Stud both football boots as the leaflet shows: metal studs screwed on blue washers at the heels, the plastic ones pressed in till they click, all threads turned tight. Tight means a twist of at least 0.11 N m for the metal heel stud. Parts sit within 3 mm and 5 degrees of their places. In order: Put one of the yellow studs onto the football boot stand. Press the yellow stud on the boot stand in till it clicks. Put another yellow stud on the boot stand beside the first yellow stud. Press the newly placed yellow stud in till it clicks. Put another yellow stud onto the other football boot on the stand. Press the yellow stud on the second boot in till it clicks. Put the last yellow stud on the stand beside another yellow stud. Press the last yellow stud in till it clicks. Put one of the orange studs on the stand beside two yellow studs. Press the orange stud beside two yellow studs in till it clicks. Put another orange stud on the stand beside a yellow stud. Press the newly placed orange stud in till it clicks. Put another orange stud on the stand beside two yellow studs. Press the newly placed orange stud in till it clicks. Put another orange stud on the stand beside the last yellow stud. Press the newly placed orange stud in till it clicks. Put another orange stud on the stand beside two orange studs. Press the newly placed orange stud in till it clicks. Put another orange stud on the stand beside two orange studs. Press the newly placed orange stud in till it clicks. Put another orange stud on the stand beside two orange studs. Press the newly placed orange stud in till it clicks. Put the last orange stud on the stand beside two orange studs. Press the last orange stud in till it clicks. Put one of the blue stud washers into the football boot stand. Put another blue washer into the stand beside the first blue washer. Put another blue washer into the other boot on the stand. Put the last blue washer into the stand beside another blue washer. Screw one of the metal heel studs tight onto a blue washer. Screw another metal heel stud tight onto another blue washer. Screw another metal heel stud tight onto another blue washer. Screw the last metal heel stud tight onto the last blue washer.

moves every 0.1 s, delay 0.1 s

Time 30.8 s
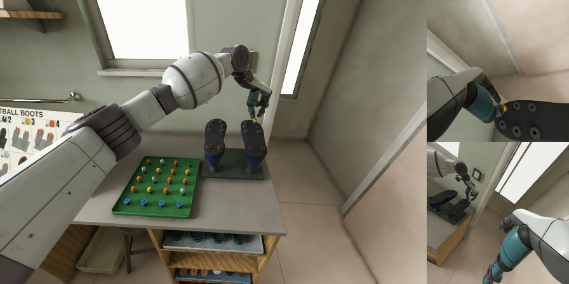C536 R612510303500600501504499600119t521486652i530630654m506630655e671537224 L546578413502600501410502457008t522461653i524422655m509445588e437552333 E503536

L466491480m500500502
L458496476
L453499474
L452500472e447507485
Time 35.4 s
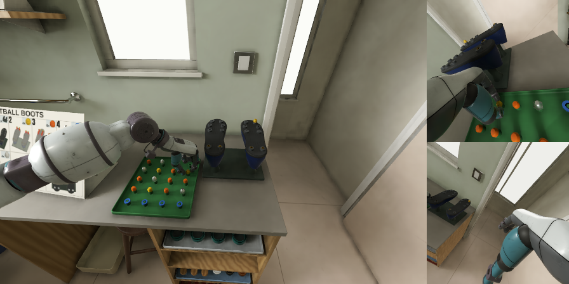C536 R612510303500600501504499600119t521486652i530630654m506630655e671537224 L474619369502600501410502457006t522460653i524423654m509445582e361575290 E503536

Lt500501501i500498501
Lt501495499i501504499m500500504
Lt502486496i502513496m500500496
Li502513496m500501496
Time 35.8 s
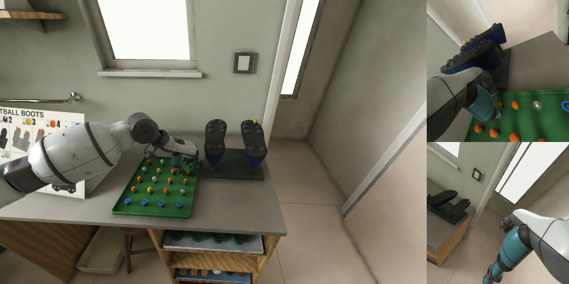C536 R612510303500600501504499600119t521486652i530630654m506630655e671537224 L475620369502600501410502457005t521460653i524424655m509446592e360576290 E503536

Lt501492498i501507498m500500496
Lt500494499i500504499m500500496
L500497500m500500496
L500492500m500500496
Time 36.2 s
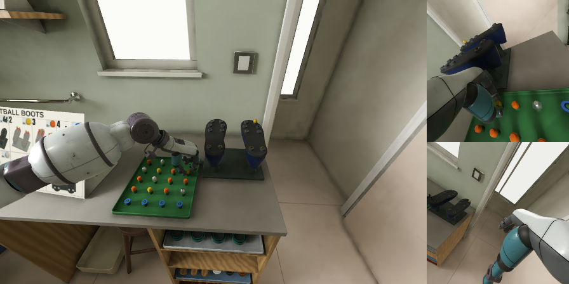C536 R612510303500600501504499600119t521486652i530630654m506630655e671537224 L475620369502600501410502457002t521458653i524426654m509446586e360576290 E503536

L500486500m500500496
L500480500
L500469501t502495498i501506498m500499497
L500458501
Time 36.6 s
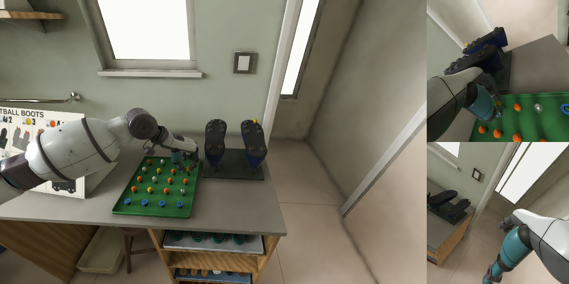C536 R612510303500600501504499600119t521486652i530630654m506630655e671537224 L475615369502600501410502457002t521457653i524425654m509446581e360574291 E503536

L500449500e501480509
L501444500e501476510
L502442501t501493499m500499499e504476512
L505445503e508477515
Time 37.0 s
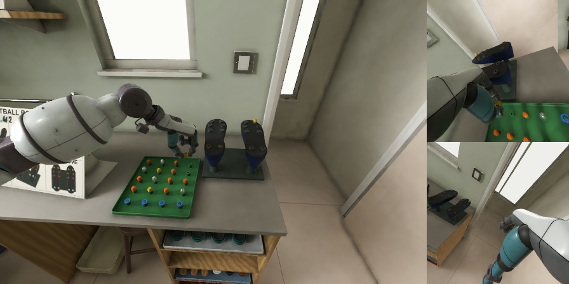C536 R612510303500600501504499600119t521486652i530630654m506630655e671537224 L474595369502600501410502457003t521458653i524426654m509445579e361566294 E503536

L515455511t501494499i501505499
L526468520
L539484528t501493498
L545494533t501494498
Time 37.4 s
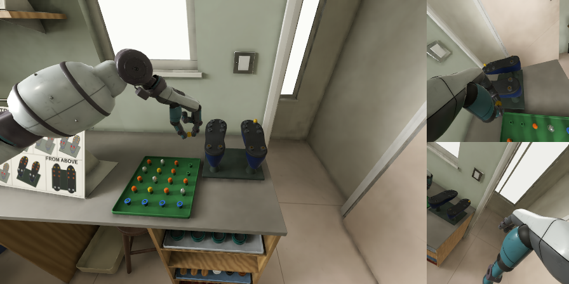C536 R612510303500600501504499600119t521486652i530630654m506630655e671537224 L480575373502600501410502457003t521458653i524426654m509444579e368559303 E503536

L548500534t501493498i501507498e546496533
L547500534t501491497i501509497e546495530
L547500534t501490497i501511497e548495528
L547500534t502488496i502512496e550495526
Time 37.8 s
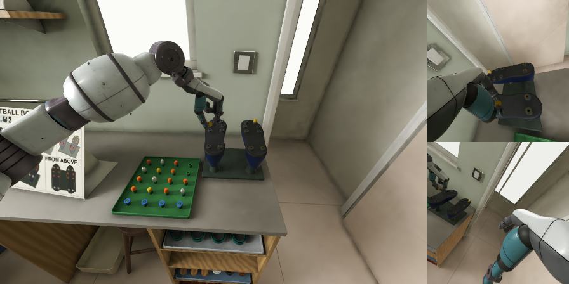C536 R612510303500600501505499600119t521486652i530630654m506630655e671537224 L497574385501600500410501457003t521457653i524426654m509444579e387557317 E503536

L548501535t502487496i502513496e551494523
L548502534t502486495i502514495e552492521
L547502533t502486496
L544503532
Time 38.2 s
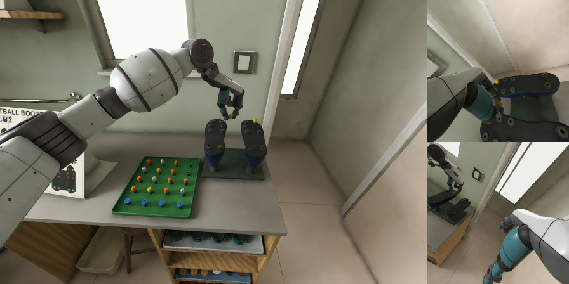C536 R612510303500600501504499600119t521486652i530630654m506630655e671537224 L519574401501600500410501457002t521457652i524426654m509444579e408554327 E503536

L536507527
L527513520
L515517512
L506517505
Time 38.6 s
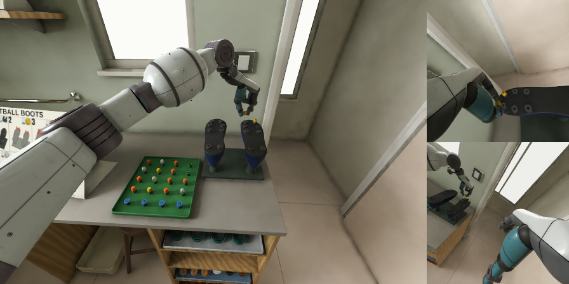C536 R612510303500600501504499600119t521486652i530630654m506630655e671537224 L534576412501600500410501457002t521457653i524427654m509444579e427552332 E503536

L500515502
L499510501t503491497i502508497
L499505500t502495499i500504499
hold
